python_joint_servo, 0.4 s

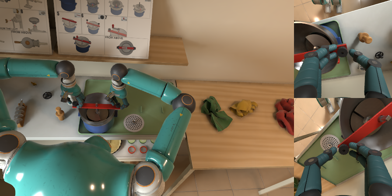R joints 101 43 -69 102 -81 94 -164, 419 -36 173, -1 0 -100, 42 91 0, 30, tips 0 -24 146, 12 23 146, -12 23 147. L joints 96 70 -69 123 -78 90 163, 372 174 171, 0 0 -100, 4 100 0, 30, tips 0 24 146, 12 -23 147, -12 -23 147. Torso joints 474. Base. Camera -162 -180 1033, 61 1 -79, 18 -98 13
right.servo_j([1.762, 0.744, -1.210, 1.774, -1.422, 1.639, -2.864])
right.gripper.move(0.030)
right.move_thumb(0.000, -0.024, 0.146)
right.move_index(0.012, 0.023, 0.146)
right.move_middle(-0.012, 0.023, 0.147)
left.servo_j([1.680, 1.214, -1.211, 2.148, -1.353, 1.566, 2.839])
left.gripper.move(0.030)
left.move_thumb(0.000, 0.024, 0.146)
left.move_index(0.012, -0.023, 0.147)
left.move_middle(-0.012, -0.023, 0.147)
torso.move(0.474)
base.move(0.000, 0.000, 0.000)

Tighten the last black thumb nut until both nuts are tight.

right.servo_j([1.761, 0.743, -1.208, 1.772, -1.421, 1.640, -2.884])
right.gripper.move(0.025)
right.move_thumb(0.000, -0.020, 0.146)
right.move_index(0.012, 0.019, 0.146)
right.move_middle(-0.012, 0.018, 0.147)
left.servo_j([1.681, 1.214, -1.210, 2.147, -1.349, 1.569, 2.860])
left.gripper.move(0.025)
left.move_thumb(0.000, 0.019, 0.146)
left.move_index(0.012, -0.018, 0.147)
left.move_middle(-0.012, -0.019, 0.147)
